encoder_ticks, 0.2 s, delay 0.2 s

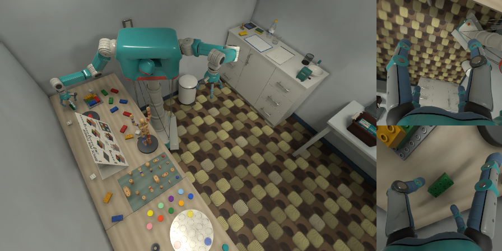R joints -18 29 54 87 31 -99 -3, 100 -690 61, 0 0 -100, 65 -76 0, 74, tips 0 -44 123, 95 0 110, 0 44 123, -96 0 109. L joints 86 75 -51 95 -74 115 -46, 431 353 517, 0 0 -100, -1 -100 0, 126, tips 0 73 123, 73 0 123, 0 -73 123, -73 0 123. Torso joints 567. Base. Camera 1194 79 1321, -53 12 -84, 12 99 7
1847,2377,2659,3035,2406,916,2013,74,0,-44,123,95,0,110,0,44,123,-96,0,109,3031,2900,1470,3129,1211,3353,1525,126,0,73,123,73,0,123,0,-73,123,-73,0,123,567,0,0,2048

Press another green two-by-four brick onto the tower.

1854,2373,2649,3017,2398,936,2011,56,0,-35,123,97,0,108,0,34,123,-96,0,108,3032,2900,1470,3129,1211,3353,1525,126,0,73,123,73,0,123,0,-73,123,-73,0,123,567,0,0,2048
